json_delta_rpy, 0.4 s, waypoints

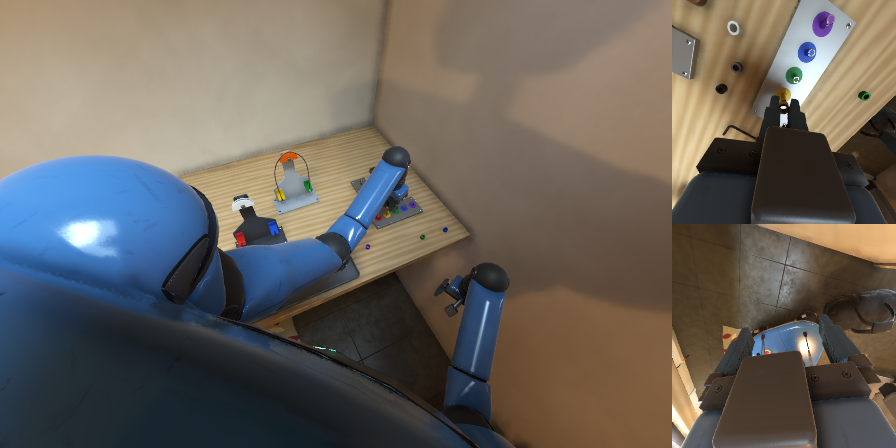R 490 -148 772, 5 1 -100, -17 -99 -2, 94. L 664 171 870, 14 -4 -99, -28 -96 0, 15. Camera 92 38 1545, 49 30 -82, 53 -85 0

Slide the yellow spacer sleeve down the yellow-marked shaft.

{"left": {"position": {"x": 0.7, "y": -0.6, "z": -10.3}, "grip": 0.00}}
